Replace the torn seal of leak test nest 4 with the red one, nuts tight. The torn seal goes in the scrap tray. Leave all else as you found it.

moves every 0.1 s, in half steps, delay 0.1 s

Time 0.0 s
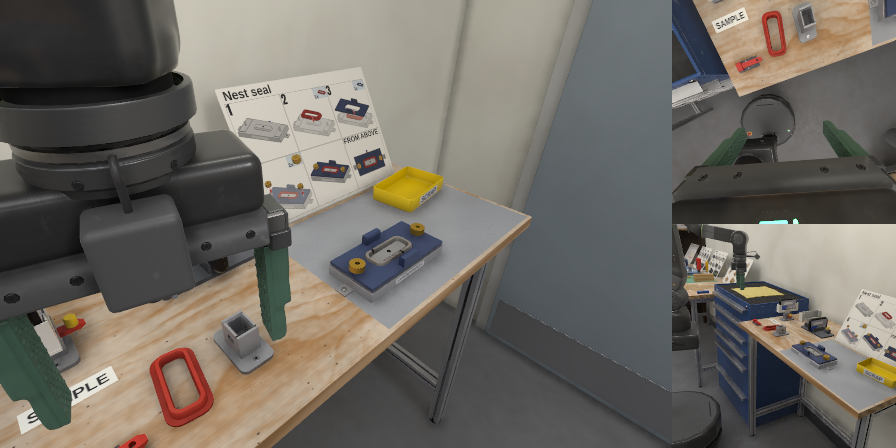C532 R478551288500600500587500550110e475467199

hold
B501498500
B502493500
R500500500 B505485500
B508477500
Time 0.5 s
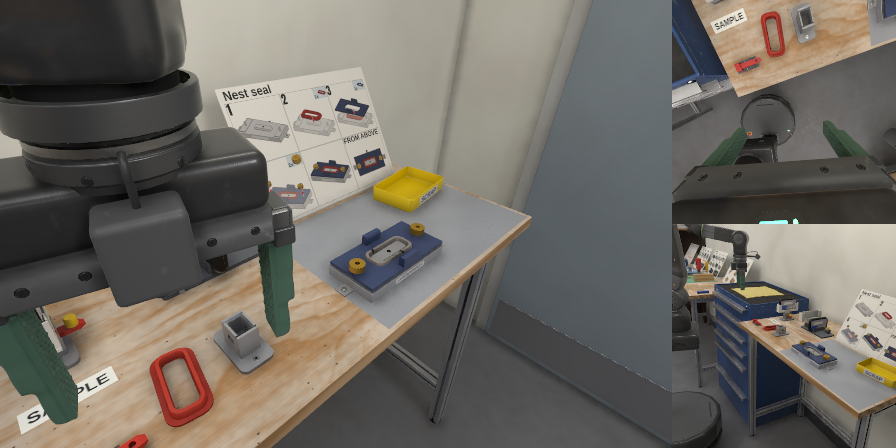C532 R479551289500600500587500550110e476467200

B510470500
B512464500
B514458500
B516453500
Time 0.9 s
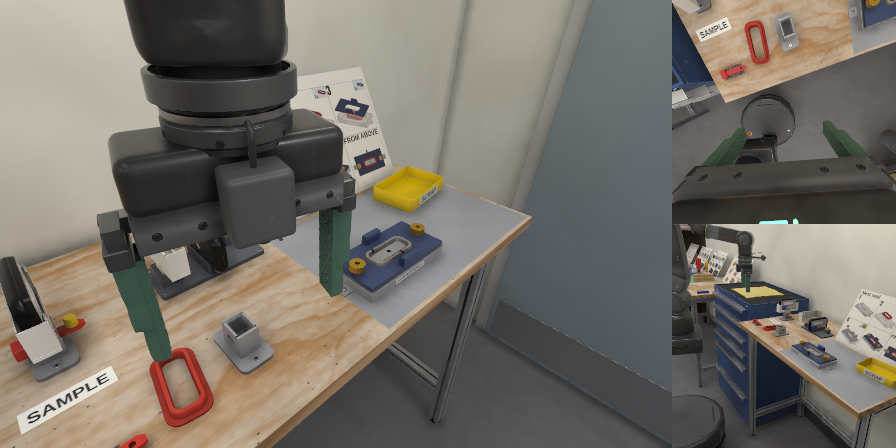C532 R489551300500600500587500550110e485467210

B518447500
B520443500
B521439500
B521437500
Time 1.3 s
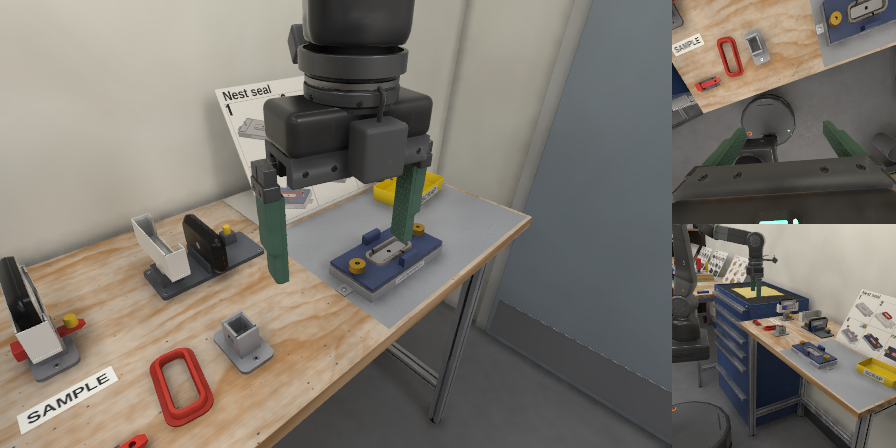C532 R506551319500600500587500550110e501467228

B522435500
B523433499
B523433499
B522434500
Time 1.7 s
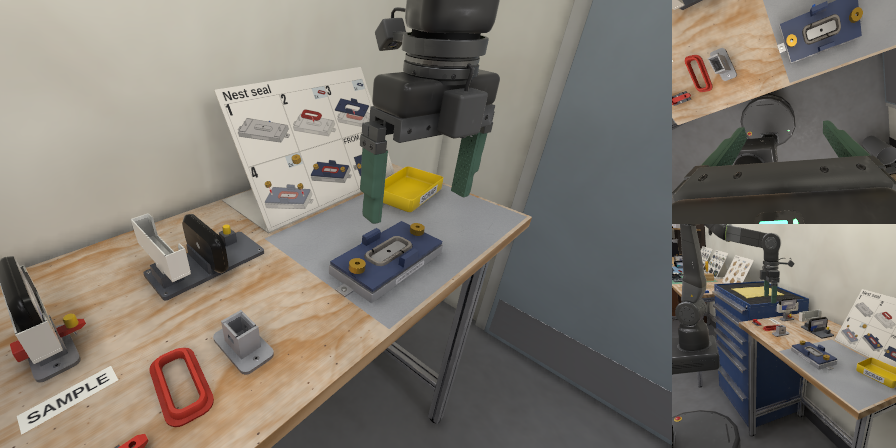C532 R526551342500600500587500549110e521467250

B522435500
B521437500
B520440500
B519444500
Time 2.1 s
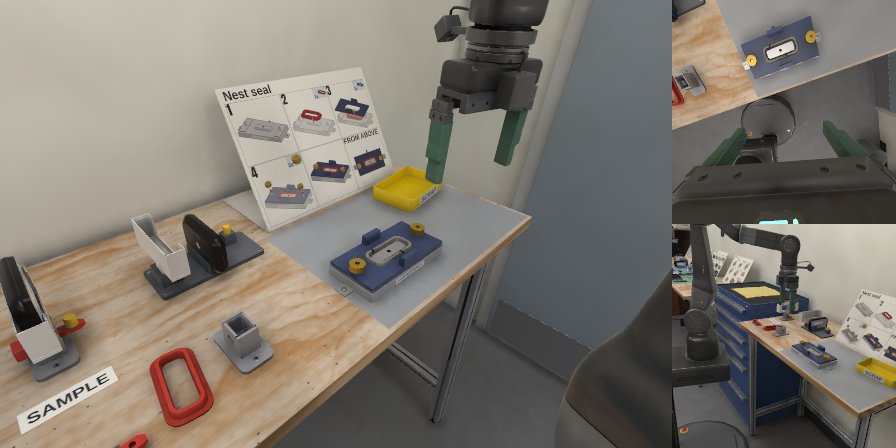C532 R546551364500600500587500549110e541467273

B518448500
B516453500
B514459500
B512466500
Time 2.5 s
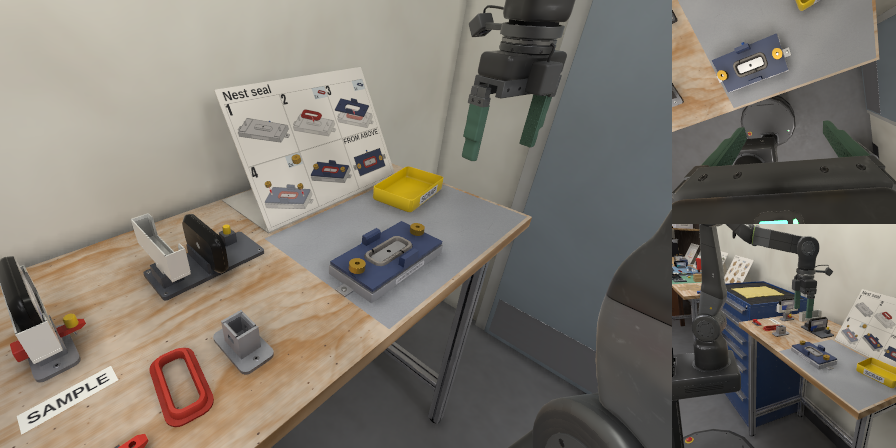C532 R560551380500600500587500549110e557467291

B509473500
B507479500
B505486500
hold
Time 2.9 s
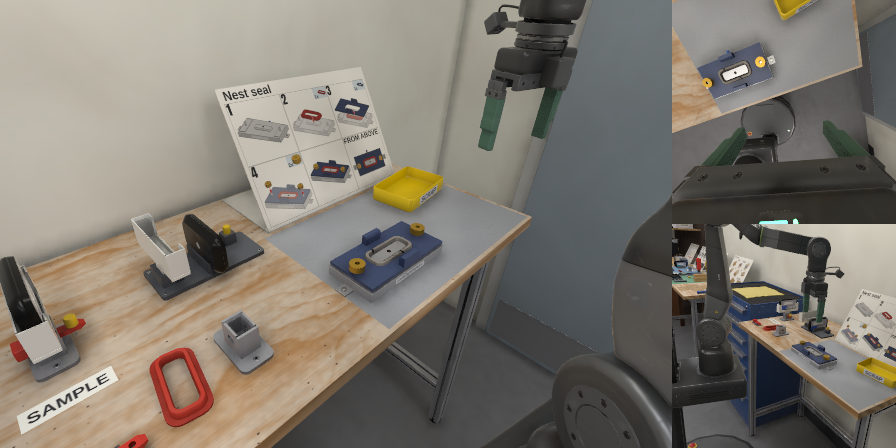C532 R569551391500600500587500549110e566467301

R498498498
hold
hold
hold
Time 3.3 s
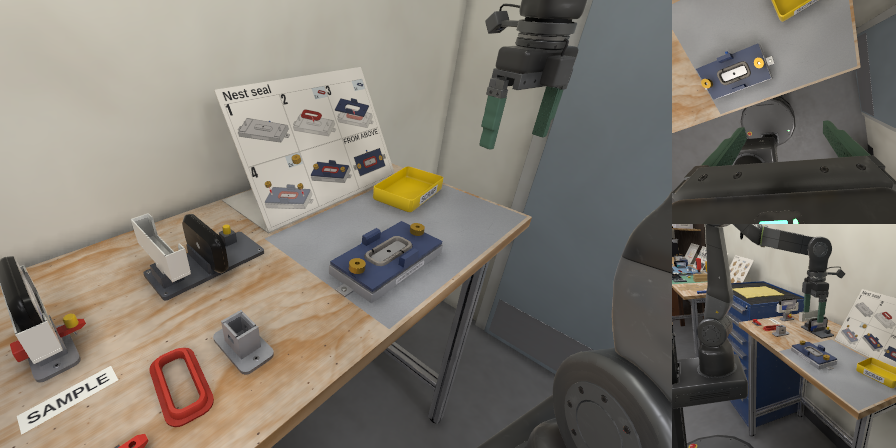C532 R569551391500600500587500549110e567467302

hold
hold
R480500511500534500460
R459504523500570500460
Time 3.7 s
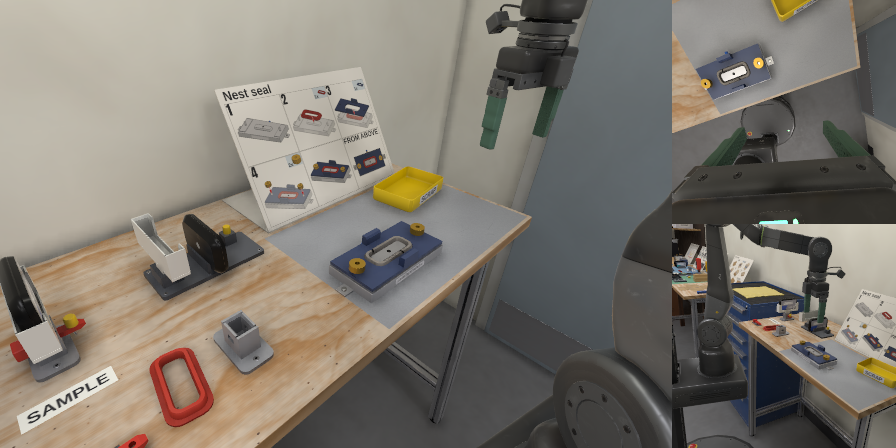C532 R569551391500600500589500546110e567467302

R443514532500586500460
R434522537500592500500
R434534539502596500500
R439548536502600500460
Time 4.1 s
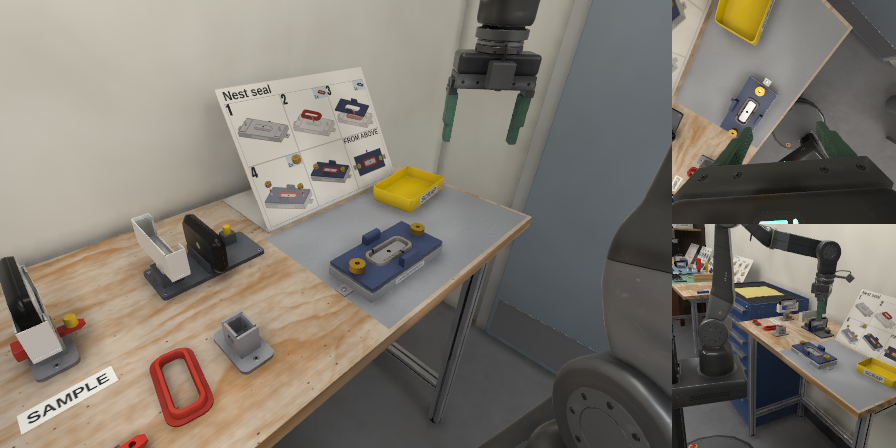C532 R558553398500600500600500491091e564468310

R450560529502602500470
R459570523500602502500
R469576517502602502500
R475580512502602500500
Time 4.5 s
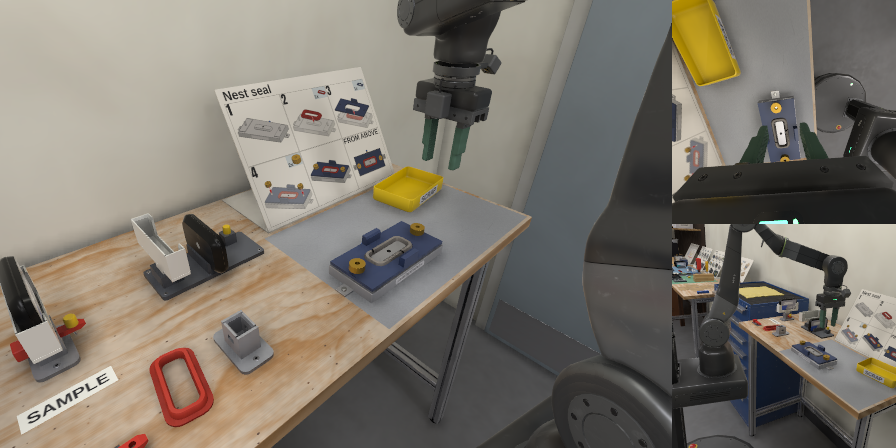C532 R546568405500600499558499418040e559470321

R482582507502598500500
R489582506502594500500
R493576503500590500500
R498566500500580500500
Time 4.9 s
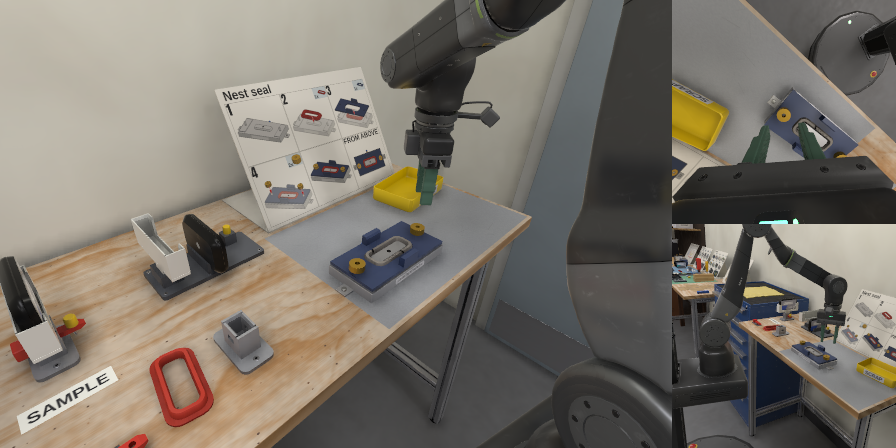C532 R543584407501600500497500400040e554474332

R500542498502548500500
R501518496
hold
hold
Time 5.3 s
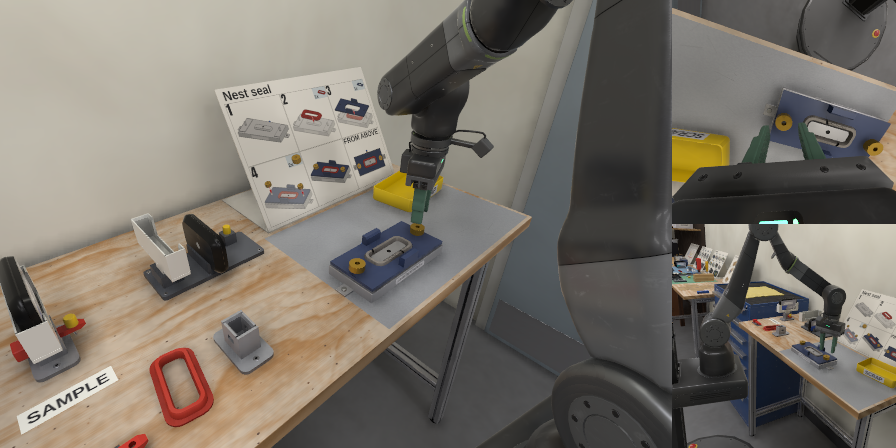C532 R542595407500600500460500408040e552476337

hold
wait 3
R501496496
hold
R500498498
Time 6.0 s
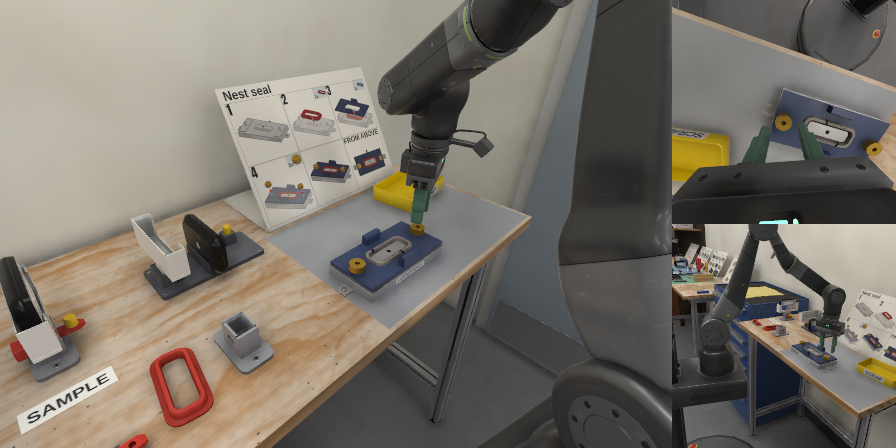C532 R542594407500600500460500408040e552476337

hold
R500502498
R500516498
R500532500
R500536500
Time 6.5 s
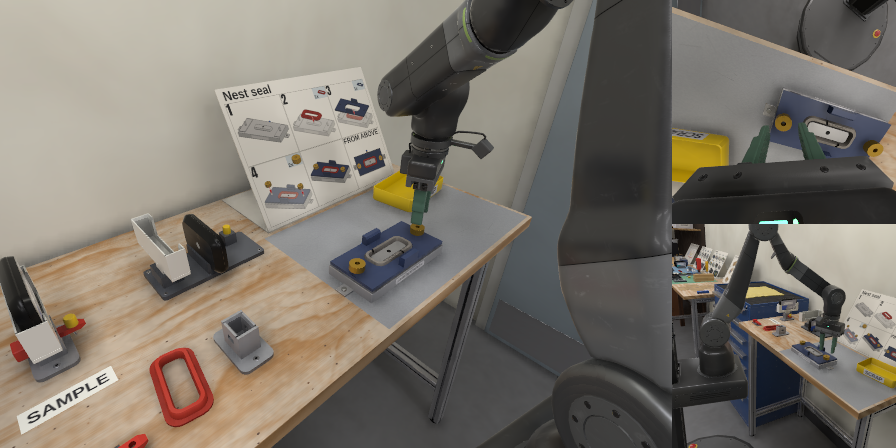C532 R542596407500600500460500408040e551477338

R502530498
R500522498
R500516498
hold
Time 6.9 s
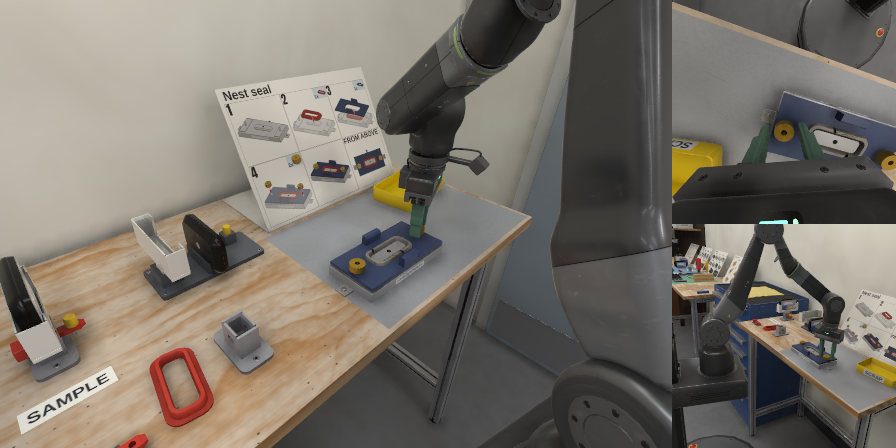C532 R542603408500600500460500408040e550479342

hold
R500498498
hold
R500500498500500502460
hold
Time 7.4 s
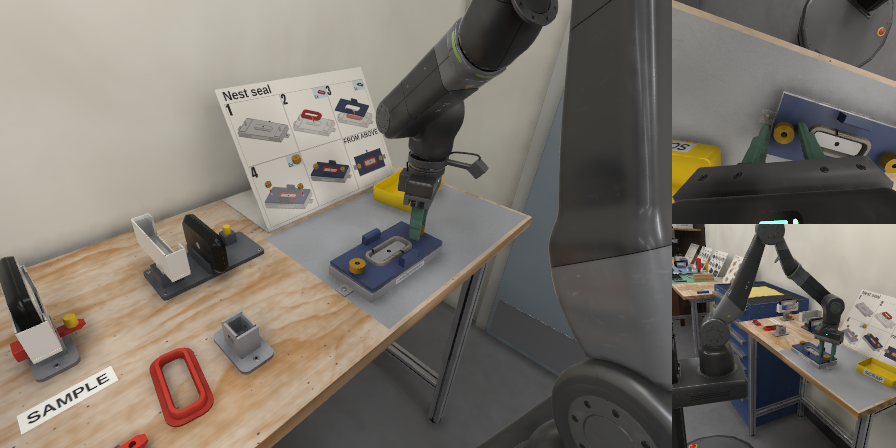C532 R542604408500600500460500408040e550479343

hold
hold
hold
hold
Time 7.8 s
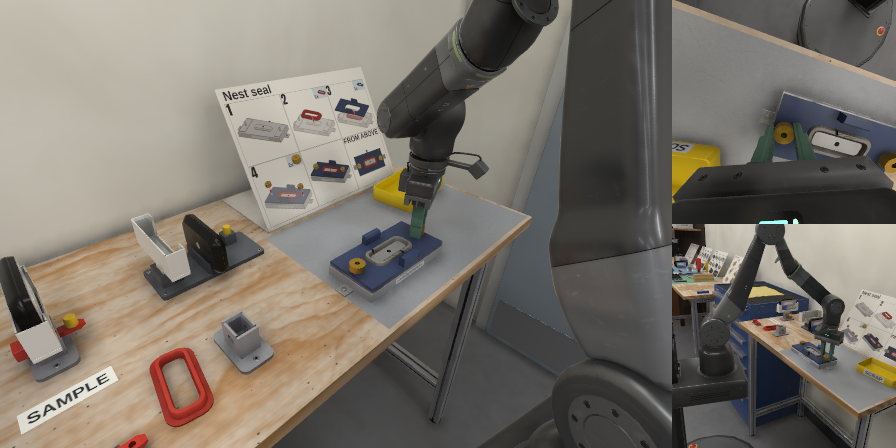C532 R542604407500600500460499408025e550480343

R500498498500494498500
R500498500500454500500
R500498500500410500500
R500498498500390500500
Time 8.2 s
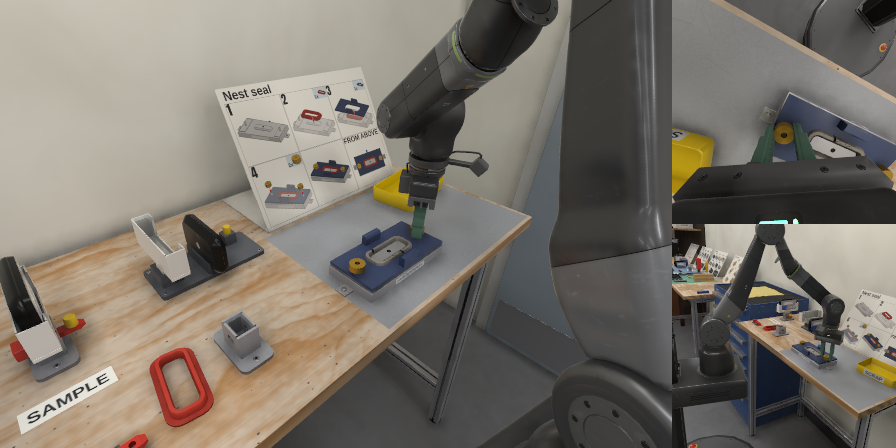C532 R542604407500600500483500401025e550480343

R500498498500384500500
R500498498500382500500
R500498498500382500500
R500498498500382500500
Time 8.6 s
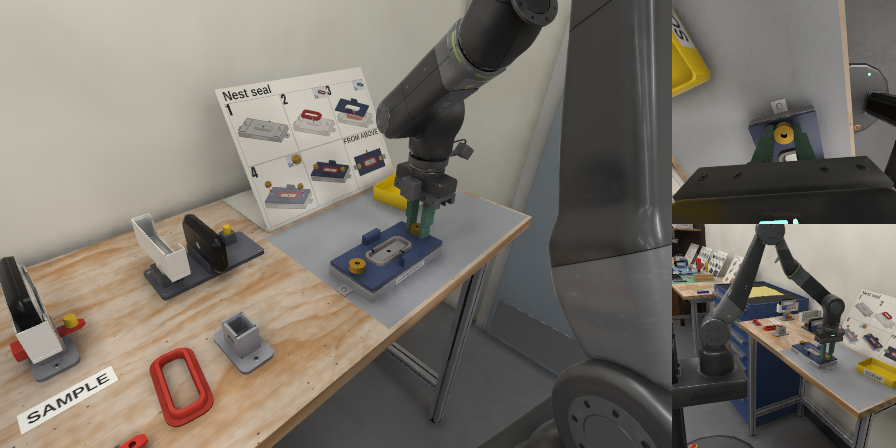C532 R542604408500600500565500424025e550480343

R500498498500382500500
R500498498500382500500
R500498498500382500500
R500498498500382500500
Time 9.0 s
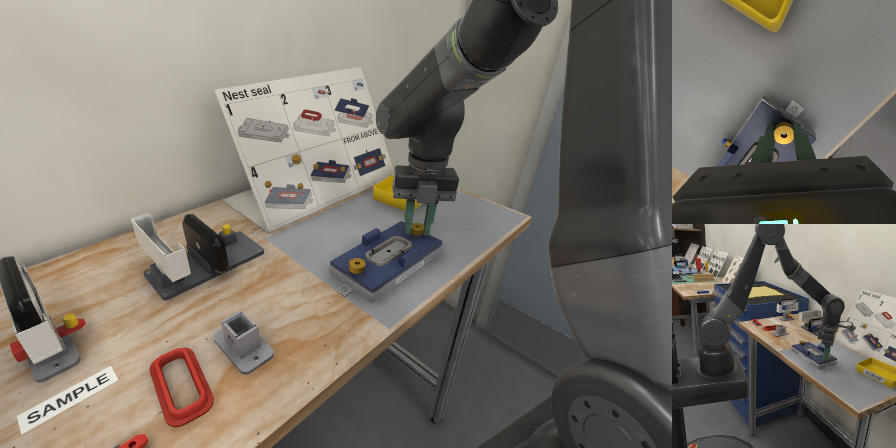C532 R542604408500600500600500503025e549479343

R500498498500382500500
R500498498498384500500
R500498498498384500500
R500498498500382500500
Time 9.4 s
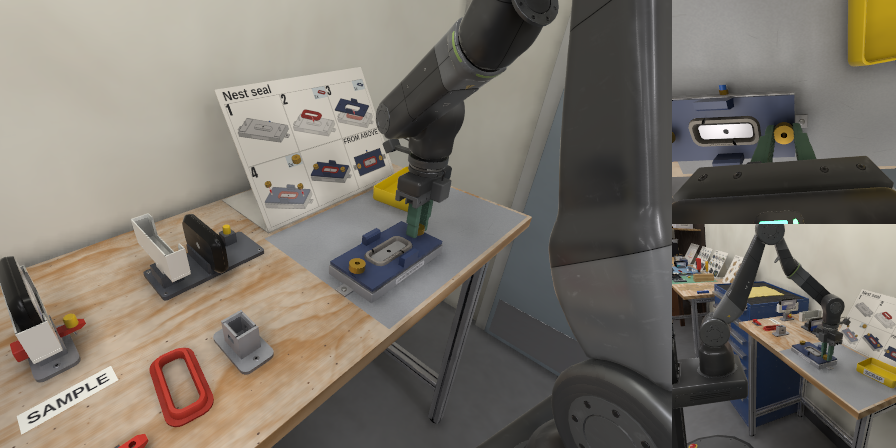C532 R542604408500600500561500579025e550479343

R500498498500382500500
R500498498500382500500
R500498498500382500500
R500498498498382500500
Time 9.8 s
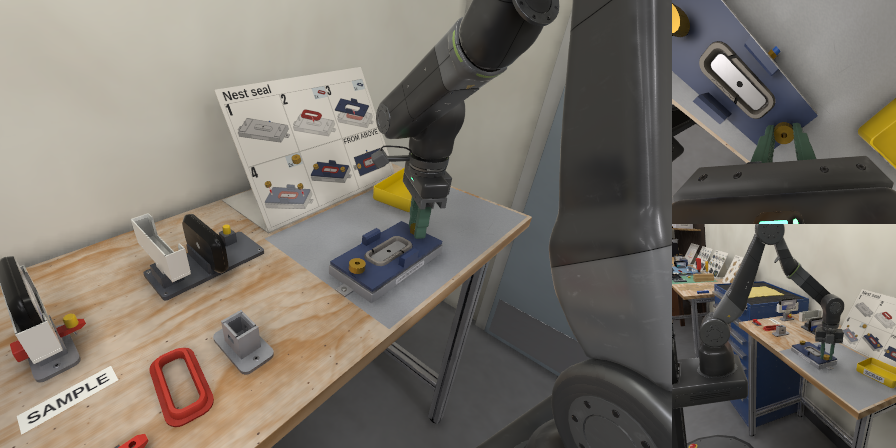C532 R542604408500600500476500597025e550479343

R500498498498382500500
R500498498500384500500
R500498500500384500500
R500498500500384500500
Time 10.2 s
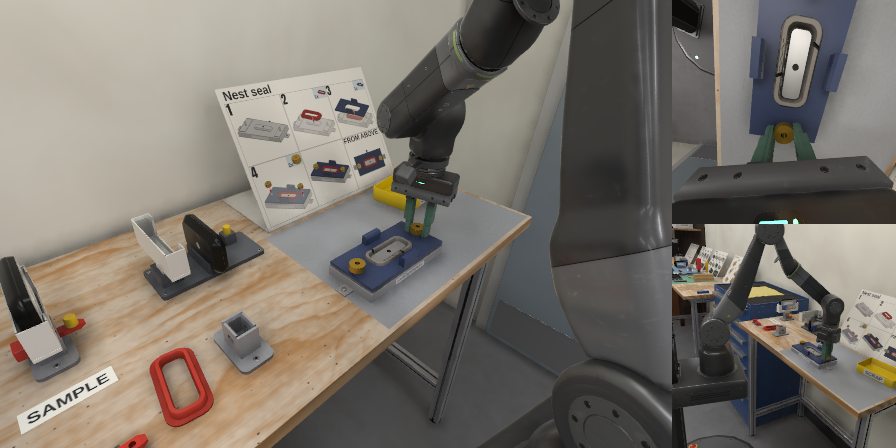C532 R542604407500600500410500543025e550479342

R500498500500394500500
R500498500500436500500
R500498500500478500500
hold
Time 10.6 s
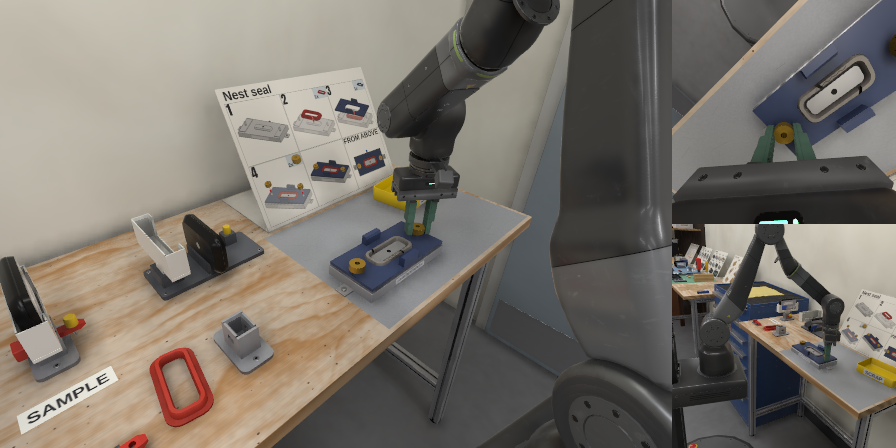C532 R542604407500600500401500483025e550479343

hold
R500498500500502500510
R500498500500502500509
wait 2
R500498498500506500500
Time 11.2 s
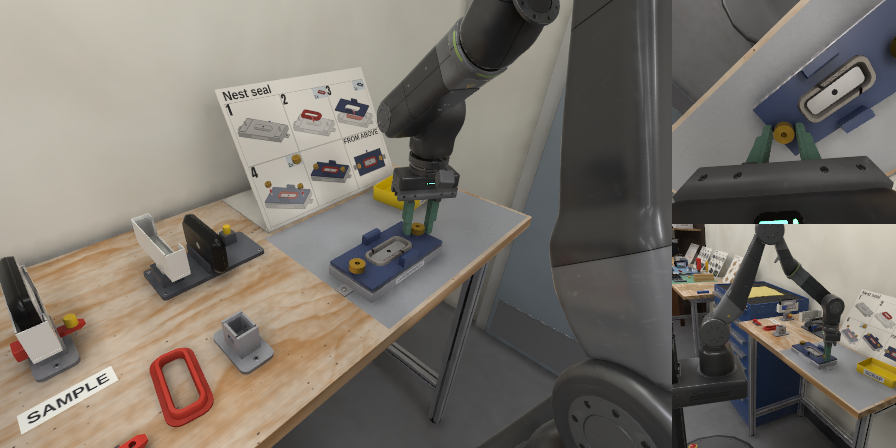C532 R542604408500600500402500482035e550479343

R501498496500532500500
R501498496500564500500
R500498498500592500500
R500500498500610498500
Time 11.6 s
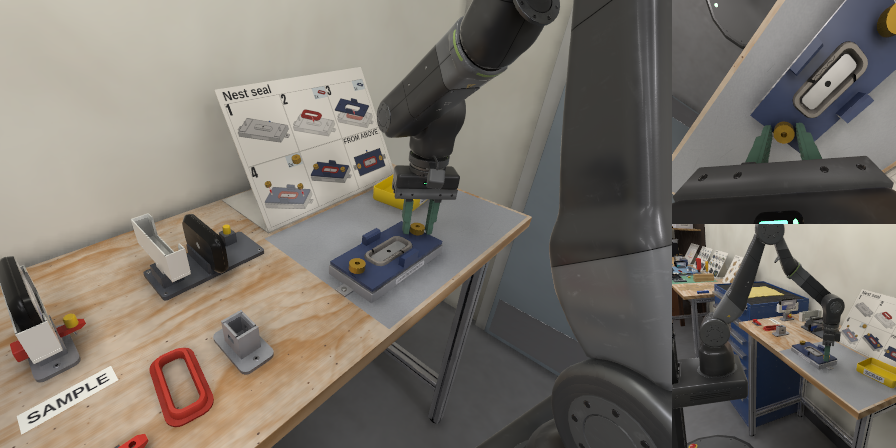C532 R542604408500600500400500507034e550479342

R500500498500616498500
R500498498500618500500
R500498498500618500500
R500498498500618500500
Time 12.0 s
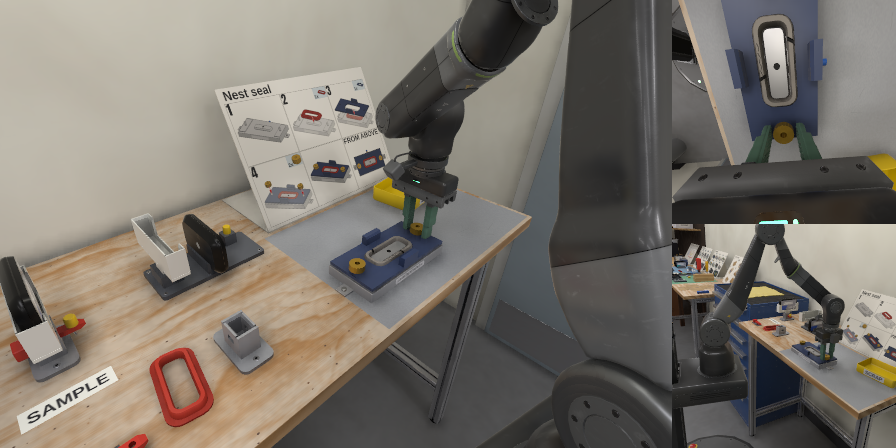C532 R542604408500600500440500580034e550479343

R500500498500618500500
R500498498500618500500
R500498498500616500500
R500498498500616500500
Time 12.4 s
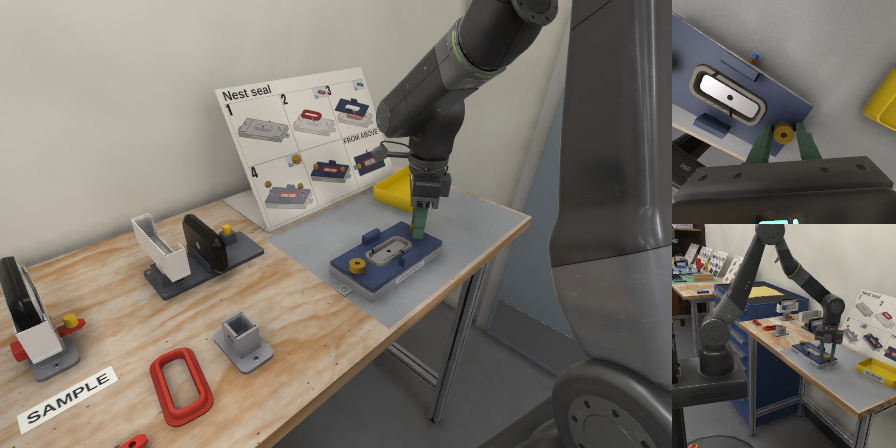C532 R542604408500600500525500597034e550479343

R500500498500618500500
R500500498500618500500
R500498498500618498500
R500498498500618498500
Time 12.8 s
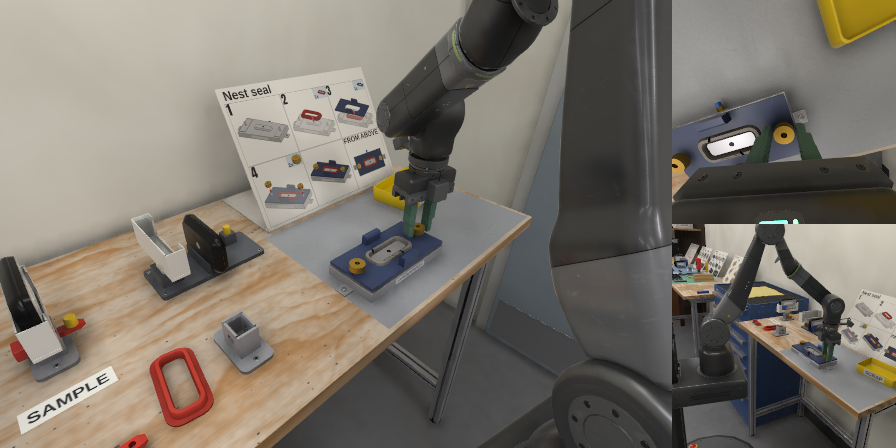C532 R542604408500600500591500541034e550479343

R500498498502616500500
R500498498502616500500
R500498498500618500500
R500500498500618500500
